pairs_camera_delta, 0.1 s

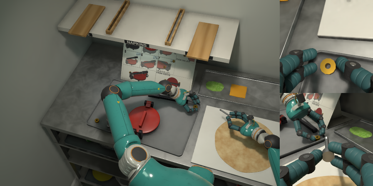R 437 116 1475, -53 -41 74, 81 -50 30, 8, tips 0 -13 145, 12 11 147, -12 13 147. L 298 66 1641, 75 41 52, -19 89 -42, 26, tips 0 22 145, 12 -21 146, -12 -21 146. Base. Camera 1374, -7 -62 -78

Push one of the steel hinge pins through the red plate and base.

R: position x=+0 y=+0 z=+0 grip=-8 thumb thumb_x=+0 thumb_y=+9 thumb_z=-3 index index_x=+0 index_y=-5 index_z=-2 middle middle_x=+0 middle_y=-9 middle_z=-3 | L: position x=-1 y=+3 z=+4 rotation rx=+0.0 ry=-0.3 rz=-0.4 grip=+1 thumb thumb_x=+0 thumb_y=+0 thumb_z=+0 index index_x=+0 index_y=+0 index_z=+0 middle middle_x=+0 middle_y=-1 middle_z=+0 | base forward=+0 left=+0 turn_left=+0.0
